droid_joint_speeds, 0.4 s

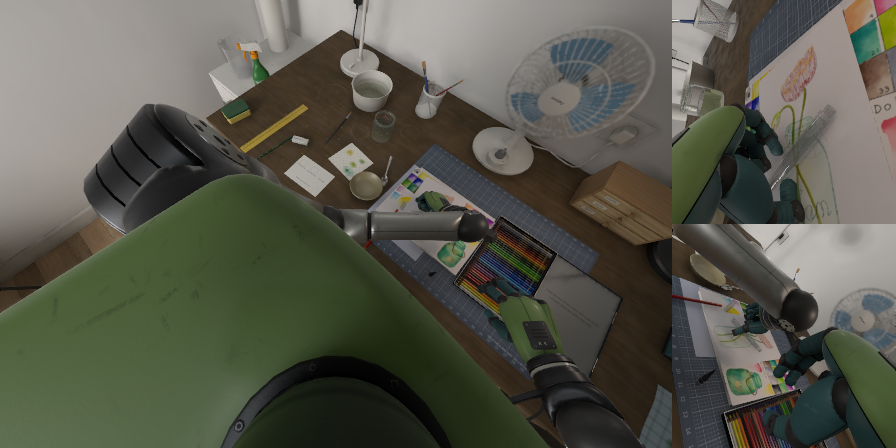R joints 15 76 -54 144 -164 29 -149, 341 -151 177, 32 17 -93, 54 78 32, 34, tips 15 22 124, 24 71 125, 6 71 125, -10 40 66, -21 39 59. L joints 21 -1 -43 83 -27 -106 62, 484 89 12, -22 29 -93, -82 -58 1, 15, tips 17 -26 107, 17 -68 108, 6 -44 73, -10 -41 64, -21 -39 58. Camera 86 43 675, 23 28 -93, 76 -65 0

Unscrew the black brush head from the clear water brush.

[0.00, 0.00, 0.00, 0.00, 0.00, 0.00, 0.00, 0.65, 0.000, 0.000, 0.000, 0.000, 0.000, 0.000, 0.000, 0.000, 0.000, 0.000, 0.000, 0.000, 0.000, 0.000, 0.000, 0.02, 0.00, 0.01, 0.09, 0.00, -0.08, -0.06, 0.84, 0.000, 0.000, 0.000, 0.000, 0.000, 0.000, 0.000, 0.000, 0.003, 0.000, 0.002, 0.002, -0.001, 0.000, 0.002]
